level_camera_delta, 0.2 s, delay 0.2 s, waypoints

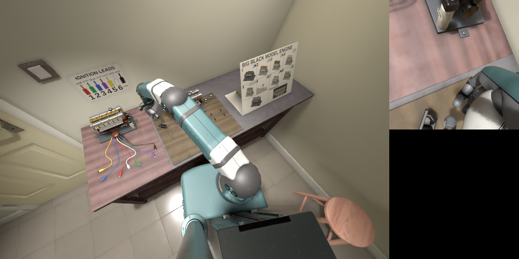R -259 756 522, 50 80 -34, -66 60 45, 9, tips 17 30 106, 18 64 108, 6 43 74. Base. Head -9 60. Camera 1709, 0 87 50, 100 0 0

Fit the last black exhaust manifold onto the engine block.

R498510497500501500500t500501500i500500500m500500500 B500500501
